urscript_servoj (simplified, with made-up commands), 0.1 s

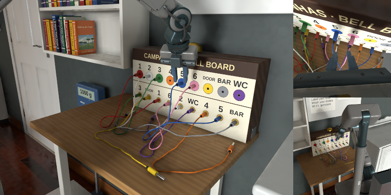R joints 1 41 -4 80 27 40 -53, 737 7 198, 37 22 -90, 51 -86 0, 24. Torso joints 575. Camera 160 -542 394, 58 75 -32, 79 -61 1
servoj([0.0225, 0.7122, -0.0756, 1.4037, 0.4686, 0.7054, -0.9185])
rq_move(199)
set_torso([0.575])

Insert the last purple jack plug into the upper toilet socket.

servoj([-0.0117, 0.6910, -0.0232, 1.4596, 0.4580, 0.6887, -0.9651])
